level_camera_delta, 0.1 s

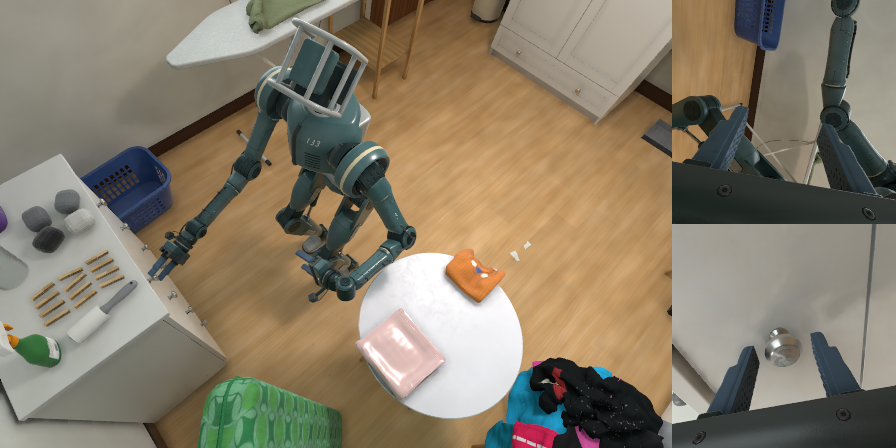R -602 1302 484, -57 15 -80, 12 99 10, 49. L -90 1263 527, -71 35 61, -21 -93 29, 65. Base. Camera 2134, 2 88 47, 100 -2 0

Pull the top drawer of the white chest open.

R495501493500500500500 L500500500 B500500500
